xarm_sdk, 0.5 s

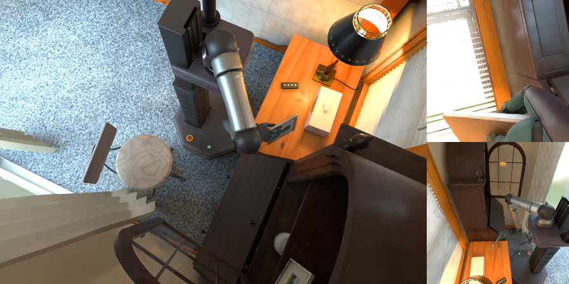R 402 -56 207, 63 63 -45, 77 -46 44, 0, tips 16 38 124, 21 54 125, 5 52 124, -13 49 121, -27 49 109. Camera 263 -490 1492, -9 18 -98, 91 42 0
arm.set_servo_cartesian([402.2, -55.8, 206.6, 135.4, -50.8, 96.6])
arm.set_gripper_position(0)
arm.move_thumb(16.0, 38.3, 123.5)
arm.move_index(20.8, 54.1, 125.0)
arm.move_middle(5.2, 51.9, 124.3)
arm.move_ring(-12.6, 49.5, 121.4)
arm.move_little(-27.3, 49.2, 109.0)

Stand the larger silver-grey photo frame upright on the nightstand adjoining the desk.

arm.set_servo_cartesian([402.5, -56.1, 154.8, 135.2, -50.8, 96.7])
arm.move_thumb(15.3, 75.4, 102.5)
arm.move_index(19.2, 32.1, 113.9)
arm.move_middle(5.0, 41.3, 118.6)
arm.move_ring(-12.0, 46.0, 119.8)
arm.move_little(-27.1, 49.6, 108.8)
